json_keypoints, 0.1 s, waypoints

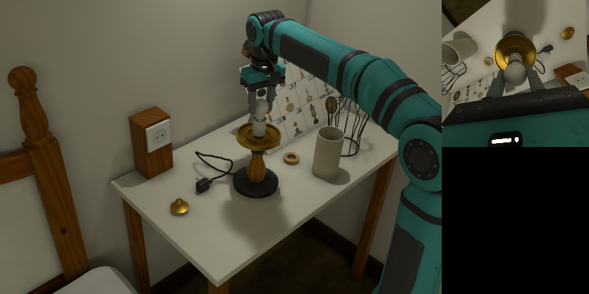R 616 -142 274, 0 1 -100, 25 97 1, 43. Camera -117 668 938, 60 -54 -59, -67 -74 1
{"arm": {"points": [616.2, -143.2, 393.7, 608.1, -172.5, 273.4, 623.9, -111.3, 274.0]}}

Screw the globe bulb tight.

{"arm": {"points": [617.3, -142.4, 392.5, 592.8, -155.3, 272.7, 639.6, -129.6, 272.3]}}
